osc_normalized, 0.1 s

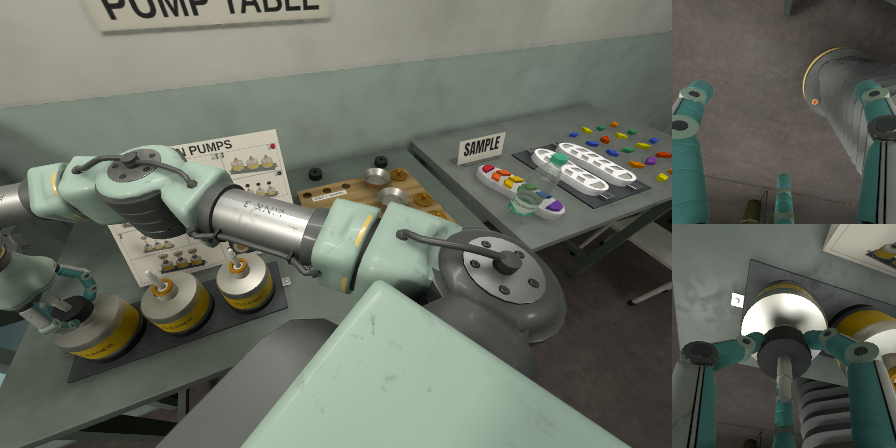R 575 114 117, 0 0 -100, -69 -72 0, 43, tips 0 -29 145, 26 14 146, -25 15 146. L 302 384 188, 0 0 -100, 33 -95 0, 142, tips 0 82 147, 71 -41 147, -71 -41 147. Base. Head -50 48. Camera 77 -56 567, 43 -52 -74, -77 -64 1

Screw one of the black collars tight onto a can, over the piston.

[-0.004, 0.004, 0.000, 0.000, 0.002, -0.327, 0.60, 0.000, 0.000, 0.000, 0.000, 0.000, 0.000, 0.000, 0.000, 0.000, 0.000, 0.000, 0.000, 0.000, 0.000, 0.000, -1.00, 0.000, 0.000, 0.000, 0.000, 0.000, 0.000, 0.000, 0.000, 0.000, 0.000, 0.000, 0.000, 0.000, 0.000]
